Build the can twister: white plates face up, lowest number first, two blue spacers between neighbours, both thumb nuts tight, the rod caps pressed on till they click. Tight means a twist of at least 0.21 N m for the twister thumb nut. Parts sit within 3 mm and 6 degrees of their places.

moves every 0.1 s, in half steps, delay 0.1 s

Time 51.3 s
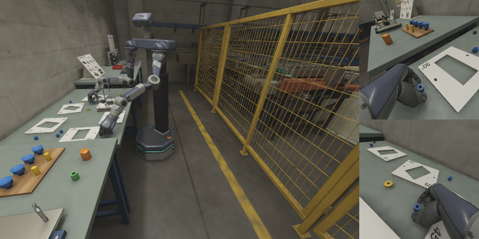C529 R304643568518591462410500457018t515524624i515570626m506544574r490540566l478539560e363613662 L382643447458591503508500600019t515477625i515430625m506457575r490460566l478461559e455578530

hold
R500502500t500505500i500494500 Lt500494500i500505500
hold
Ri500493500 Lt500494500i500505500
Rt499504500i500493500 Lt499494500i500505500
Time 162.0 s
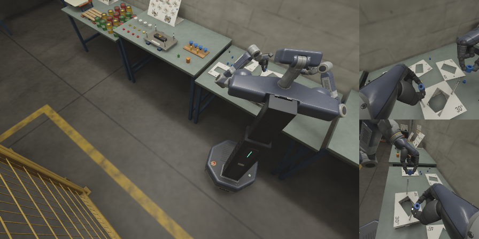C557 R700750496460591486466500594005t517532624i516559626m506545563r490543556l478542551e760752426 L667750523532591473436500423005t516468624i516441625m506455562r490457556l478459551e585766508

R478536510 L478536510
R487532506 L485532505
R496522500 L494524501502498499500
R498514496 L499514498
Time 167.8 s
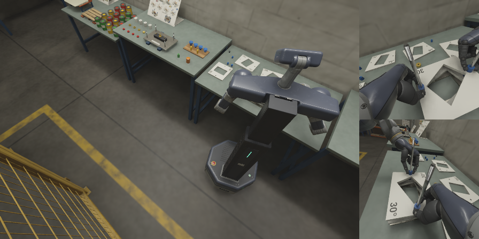C557 R696802499461591485464500593003t516534624i516559626m507545562r490543556l478542551e740778409 L662802526533591474437500422004t516467624i516442625m507455563r489457556l478459551e584791465

Rt500499500i499501500 Lt500501500i500499500
Rt500498500i499502500 Lt500502500i499498500
Rt500497499i499503499 Lt500503499i499497499
Rt500493500i499508499m500500502r500499502l500499501 Lt500507499i499492499m500500502r500501502l500501501
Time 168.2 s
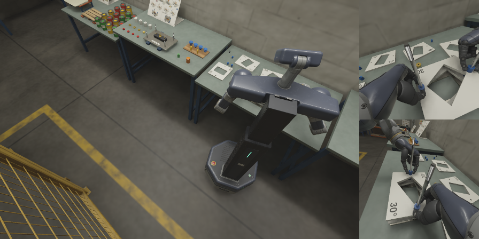C557 R696802499461591485464500593007t515531624i516561626m507545562r490543556l478542551e740778409 L662802526533591474437500422007t516470625i516440626m507455563r489457556l478459551e584791465

Rt500491500i499510499m500497504r500500504l501497503 Lt499509500i499491500m500503504r500501504l500502505
Rt500495501i500507500m500500505r500499504l500498504 Lt500505500i500493500m500500505l500501504
Rm500500506r500497504l500500505 Lm500500504r500501506
Rm500500506r500497504l501499505 Lm500500506l501501504
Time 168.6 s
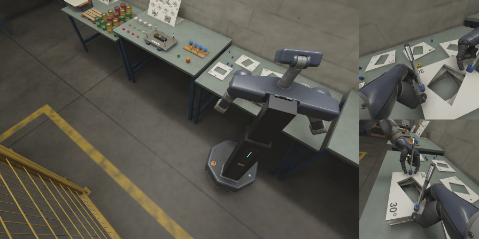C557 R696802499461591485464500593017t515524624i515570625m507543565r490543559l478540553e740778409 L662802526533591474437500422018t515477624i515431625m507457566r490458559l478460554e584791465

R507498501i500499500m500500505r500499505l501499504 L491498504m500500506r500501505l501501504
R524496509m500500504 L478496515m500500502r500500502
R540490515r500500502l500500501 L465490525m500500502r500500501
R550482519r500500501 L456482533r500500501l500500501
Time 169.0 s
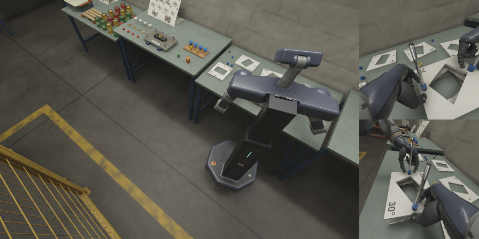C557 R697802499461591485464500593019t515523625i515571625m507544572r490540564l479539559e741777410 L661802527533591474437500422019t515477624i515429625m507457573r490460565l478461558e583791466

R556472521 L451474538
R560464521 L448464539
R553464520 L452464535
R540472515 L463472526l501500500
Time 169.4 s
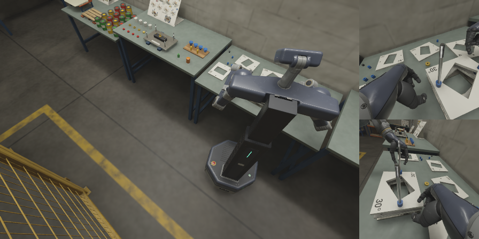C557 R711796504461591485464500593018t515523625i515570625m507544574r490540566l478539559e747772414 L650797536533591474437500422019t515477624i515429625m507457574r490460566l478461559e579788472

R526482508 L476482515
R510490502 L489490505
hold
hold
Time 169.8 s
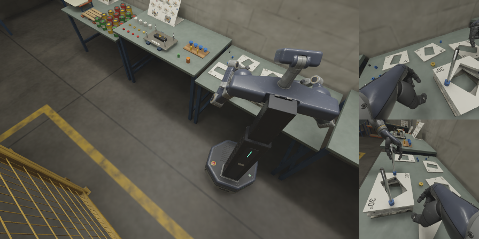C557 R717792507461591485464500593018t515523625i515570625m507544574r490540566l478539559e750769417 L644792540533591474437500422019t515477624i515429625m507457574r490460566l479461559e577786476

R499500498
Rt500499500i500502501m500500501e504496500
Rt500492501i501511502m499501512
Rt500479501i503522501m498513533
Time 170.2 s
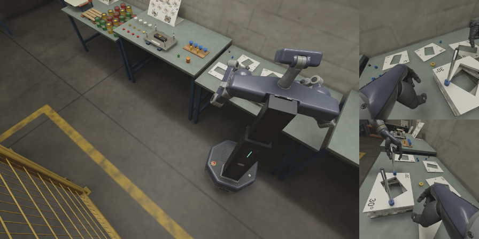C557 R717792507461591485464500593020t515523625i515572626m507543575r490540566l478539559e750768417 L644792540533591474437500422019t515477624i515429625m507457574r490460566l479461559e577786476

Rt500470499i503525499m498539545
Rt500474497i506521497m501557535
Ri506514497m502546516
Rm502526502
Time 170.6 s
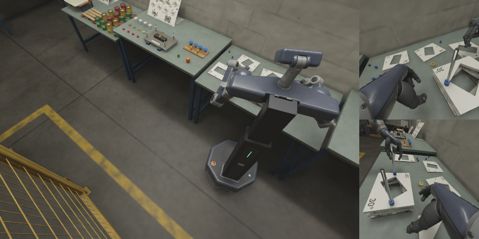C557 R717792507461591485464500593080t515494625i519599626m505580623r490540566l478539559e751768416 L644792540533591474437500422019t515477624i515429625m507457574r490460566l479461559e577786476

hold
Rt500499500
hold
hold
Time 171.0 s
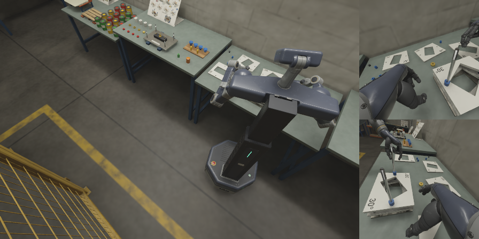C557 R717792507461591485464500593096t515488623i524606624m507606625r490540566l478539559e751768416 L644792540533591474437500422019t515477624i515429625m507457574r490460566l479461559e577786476

hold
R519504498503490497500t500501500i500497501m500498500 L484486503
R541508499507480490500t500509501i500485501m500490500 L466468507
R562512500510468484500t500513501i500484501m500488500 L446450512
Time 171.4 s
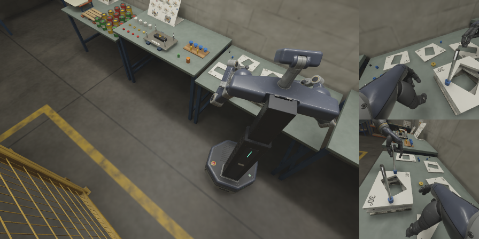C557 R720793507463592485460499591096t515489623i524604625m507605625r490540566l478539559e751768417 L642790541533591474437500422019t515477624i515429625m507457574r490460566l479461559e576786477

R577516500511458482500t500515501i500488500m500488500 L432438516e462472533
R592518499515452480500t500507500i500495500m500489500 L419426520
R603520499519450478500t500506500i500497500m500495500e525458530 L410418519
R608520496521450479500t500503500i500499500m499500500e521460532 L408414520
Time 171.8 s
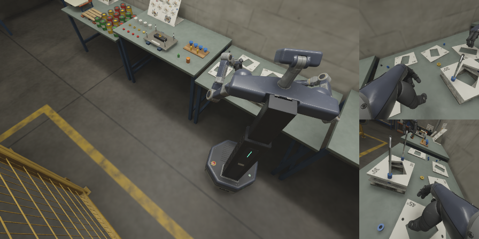C557 R739797507482597485432498574069t515504624i524588625m506589625r490540566l478539559e755762422 L626776545533591474437501422019t515477624i515429625m507457574r490460566l479461559e569781483

R610522495522450481500t500508500i500496500m500498500r500500499e517462536 L408416520
R598528497519454485500t500501500i500499500m500499500r500500501e509468538 L418424518
R576532498516462488500m500498500r500500501e504476538 L430434515e445438523
R543534498512476492500e499490527 L446450512e441440510
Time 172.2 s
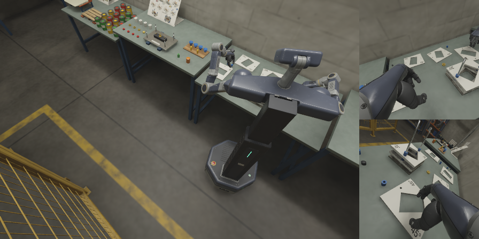C557 R762803507497600497411499545062t515509624i524585625m506587625r490540566l478539559e759753429 L608758549533591474437501422019t515477624i515429625m507457574r490460566l479461559e559769491

R516530497i500501500 L459466508e455454503
R503520497 L479482503e479474503
R501510497
L501500497
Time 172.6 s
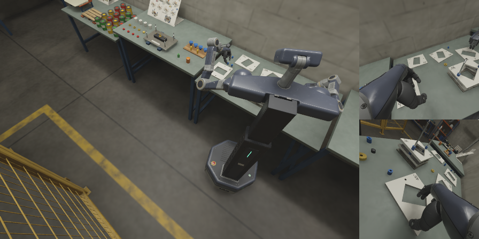C557 R766809507499600500408499539064t515507624i524586625m506587625r490540566l478539559e759753432 L600752551533591474437500422019t515477624i515429625m507457574r490460566l479461559e549760492

hold
hold
hold
hold
R499514498 L499498498
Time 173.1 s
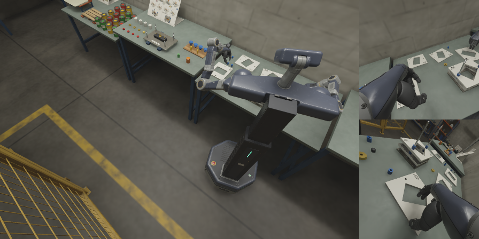C557 R766809507500600500408500539064t515507624i524586625m506587625r490540566l478539559e759753433 L600752551533591474437500422019t515477624i515429625m507457574r490460566l479461559e549760492

R497532499
R497540499499502498500
R499538498
R498534496
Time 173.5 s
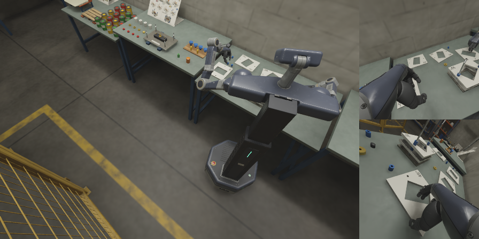C557 R766816507500600500408500540064t515507624i524586625m506587625r490540566l478539559e757755434 L600752551533591474437500422019t515477624i515429625m507457574r490460566l479461559e549760492

R499526498
R499516498
R499506498
R499502498
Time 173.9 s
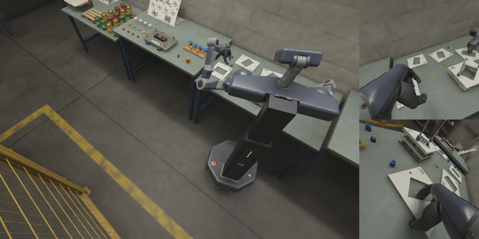C557 R766821507500600500408500540064t515507624i524586625m506587625r490540566l478539559e756757435 L600752551533591474437500422019t515477624i515429625m507457574r490460566l479461559e549760492

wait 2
Rt500505500i500495500m500495500
hold
Rt500505500i500495500
Rt500504500i500495500m500495500
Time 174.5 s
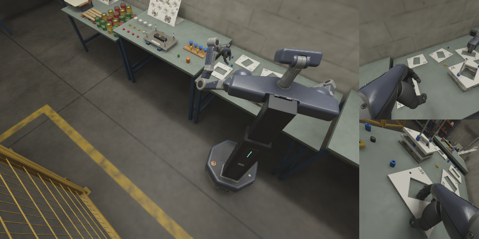C557 R766821507500600500408500540057t515511624i524583625m506583625r490540566l478539559e756757435 L600752551533591474437500422019t515477624i515429625m507457574r490460566l479461559e549760492

Rt500504500i500495500
Rt500504500i500495500m500496500
Rt500499500i500495500m500501500
Ri500495500
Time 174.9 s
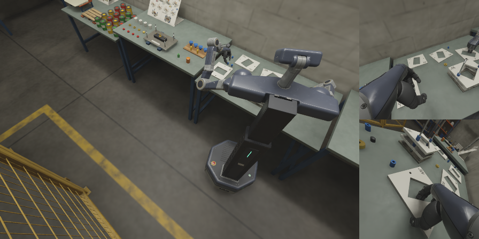C557 R766821507500600500408500540051t515513624i524578625m506581625r490540566l478539559e756757435 L600752551533591474437500422019t515477624i515429625m507457574r490460566l479461559e549760492

Ri500495500
Ri500495500
Ri500495500
Ri500495500
Rt500502500i500499500
Rt501514499i499494499m500494500r500500498l501500499
Rt501525496i498488497m500489498r500500497l501500497
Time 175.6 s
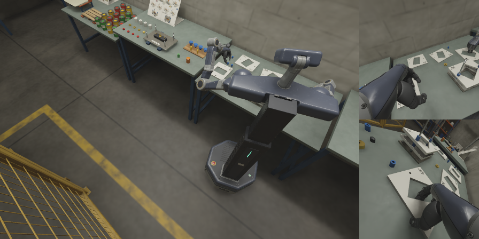C557 R766821507500600500408500540051t515512624i524574626m506582625r490540566l478539559e756757435 L600752551533591474437500422019t515477624i515429625m507457574r490460566l479461559e549760492

Rt502532493i498483496m500485497r500500497
R501492497t502530493m500486496r500500497l501500497
R501472497t502531492i498481496m500484496r500500497
R498452501r500500497l500501498
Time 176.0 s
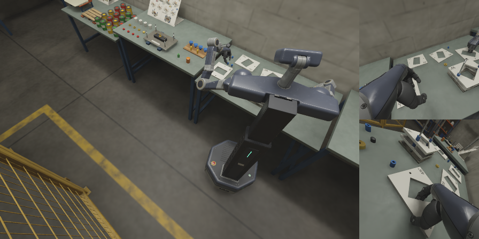C557 R766820507500600499408500540045t515516624i524573625m507579625r490540562l479539556e756757435 L600752551533591474437500422019t515477624i515429625m507457574r490460566l479461559e549760492

R495440504m499484496r500500497l500500498e514478496
R490432516501504502500e514474502
R483426534501512502500t503531492i498482495r500501497l500501498e509476516
R479422549501516502500e505472524
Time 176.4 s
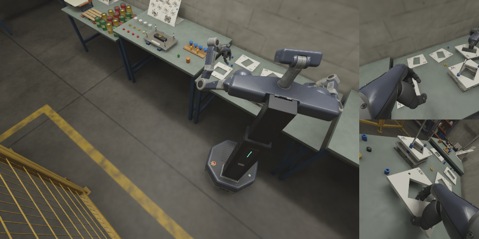C557 R765807510500600499409501542044t515516624i524572626m507579625r490540559l479539553e758753433 L600752551533591474437500422019t515477624i515429625m507457574r490460566l479461559e549760492

R475416560501518502500e504466533
R468412565501520502500r500501499l500501499e501466535
R463412563503520501500e501466535
R452416553503522501500e501470526
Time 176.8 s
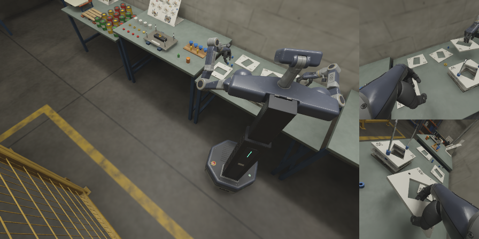C557 R760791522500600499415500553044t515516624i524572626m506579625r490541557l479541552e759746440 L600752551533591474437500422019t515477624i515429625m507457574r490460566l479461559e549760492

R436418543503524501500r499501499e501478517
R422426527501522502500e502486508
R411436512501522502500e503492501
R403446500503522501500e504496494
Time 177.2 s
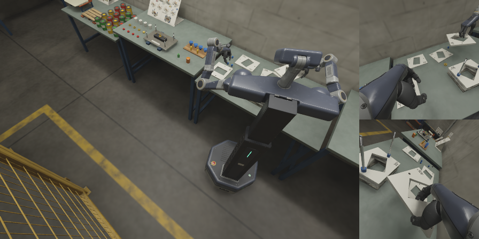C557 R744773532500600500427500568044t515516624i524572626m506579625r490542556l478541551e760741443 L600752551533591474437500422019t515477624i515429625m507457574r490460566l479461559e549760492

R398454490503522501500e502498495
R396458484502520504500e501496502
R393460483502520504500e499490512
R394460485501520502500e495484522
